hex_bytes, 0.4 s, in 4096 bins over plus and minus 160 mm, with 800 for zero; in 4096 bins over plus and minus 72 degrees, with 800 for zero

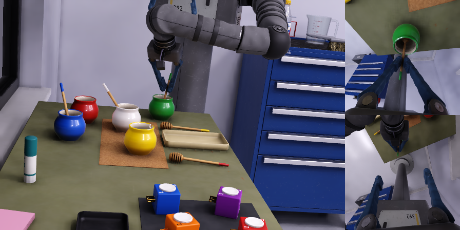R 13 119 1649, 0 100 1, -99 0 11, 124. L 21 356 1576, 13 88 46, -96 0 27, 6. Camera 452, 3 27 96, 99 -11 0

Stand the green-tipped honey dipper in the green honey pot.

800800800800800800000800800800800800800CE6
